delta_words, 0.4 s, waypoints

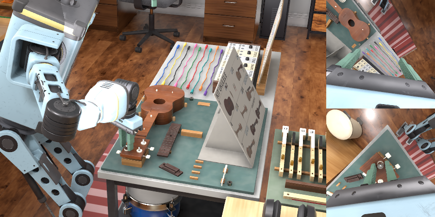R -113 995 1495, 0 100 0, -73 0 68, 26. L -52 668 2068, 0 100 0, -39 0 92, 110. Base. Camera 1878, 1 49 87, 100 -1 0

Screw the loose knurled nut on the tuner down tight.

R right 0 ccw 3 close 26 L right 0 B500500500
